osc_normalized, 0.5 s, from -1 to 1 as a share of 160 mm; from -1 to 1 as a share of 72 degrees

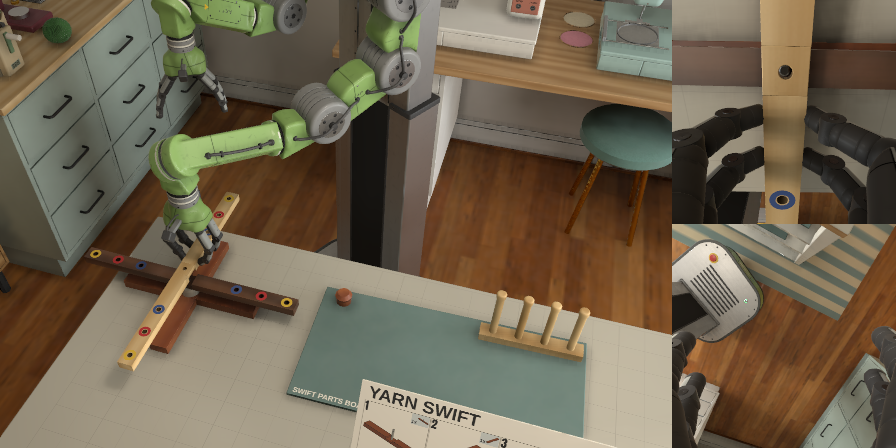R 336 -188 1065, 4 4 -100, 84 -54 2, 126, tips 18 -74 147, 18 74 147, -18 74 147, -18 -74 147. L 539 91 938, 1 0 -100, 49 -87 0, 23, tips 19 20 146, 18 -20 146, -18 -20 146, -18 20 146. Base. Camera 968 1012 1991, -47 -52 -71, -74 68 -1

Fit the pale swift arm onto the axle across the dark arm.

[0.000, 0.000, 0.000, 0.000, 0.000, 0.000, -1.00, 0.000, 0.000, 0.000, 0.000, 0.000, 0.000, 0.000, 0.000, 0.000, 0.000, 0.000, 0.000, -0.009, 0.001, -0.027, 0.000, 0.000, 0.000, 0.86, 0.000, 0.000, 0.000, 0.000, 0.000, 0.000, 0.000, 0.000, 0.000, 0.000, 0.000, 0.000, 0.000, 0.000, 0.000]
